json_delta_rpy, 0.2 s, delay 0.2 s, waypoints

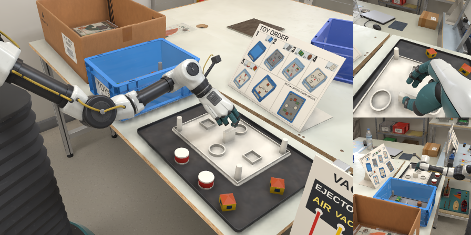R 515 -640 104, 44 -16 -89, -35 -94 0, 27, tips 15 26 124, 24 68 126, 6 68 125, -10 40 66, -21 39 59. Base. Camera -324 -992 746, 67 46 -58, 56 -83 -1

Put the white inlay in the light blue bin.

{"arm": {"position": {"x": -0.2, "y": -2.1, "z": -17.5}, "rotation": {"roll": -0.2, "pitch": 0.0, "yaw": -0.1}, "thumb": {"thumb_x": 0.1, "thumb_y": -0.1, "thumb_z": 0.0}, "index": {"index_x": 0.1, "index_y": -0.7, "index_z": 0.1}, "middle": {"middle_x": 0.0, "middle_y": -0.6, "middle_z": -0.5}, "ring": {"ring_x": -0.1, "ring_y": 0.3, "ring_z": -0.7}, "little": {"little_x": 0.2, "little_y": 0.4, "little_z": -0.8}}, "base": {"forward": -0.2, "left": 0.2, "turn_left": 0.0}}
